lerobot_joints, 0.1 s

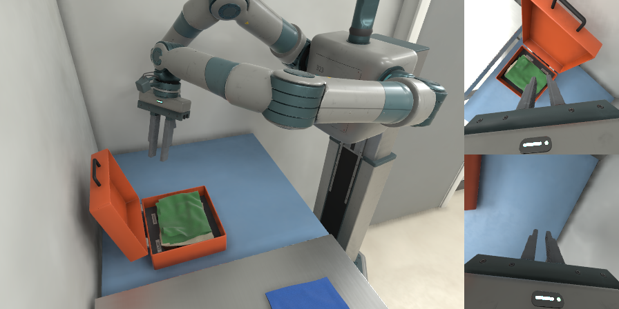R joints 126 -16 137 112 64 49 106, 539 -384 167, 0 0 -100, 4 -100 0, 21. L joints 103 3 -93 77 -94 92 -68, 688 -63 267, 27 10 -96, 60 -79 9, 26. Torso joints 749. Base. Camera 868 632 749, -42 -71 -57, -86 50 2
{"right_j1.pos": 125.7, "right_j2.pos": -15.9, "right_j3.pos": 136.6, "right_j4.pos": 112.3, "right_j5.pos": 63.7, "right_j6.pos": 49.0, "right_j7.pos": 105.8, "right_grip.pos": 16, "left_j1.pos": 102.9, "left_j2.pos": 2.6, "left_j3.pos": -93.2, "left_j4.pos": 76.9, "left_j5.pos": -93.7, "left_j6.pos": 91.5, "left_j7.pos": -68.5, "left_grip.pos": 20, "t1.pos": 748.8, "forward.pos": 0.0, "left.pos": 0.0, "turn_left.pos": 0.0}

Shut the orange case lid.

{"right_j1.pos": 125.7, "right_j2.pos": -15.9, "right_j3.pos": 136.6, "right_j4.pos": 112.3, "right_j5.pos": 63.7, "right_j6.pos": 49.0, "right_j7.pos": 105.8, "right_grip.pos": 16, "left_j1.pos": 104.3, "left_j2.pos": 2.2, "left_j3.pos": -93.8, "left_j4.pos": 76.2, "left_j5.pos": -96.0, "left_j6.pos": 91.9, "left_j7.pos": -57.9, "left_grip.pos": 20, "t1.pos": 748.8, "forward.pos": -0.1, "left.pos": 0.0, "turn_left.pos": 0.0}
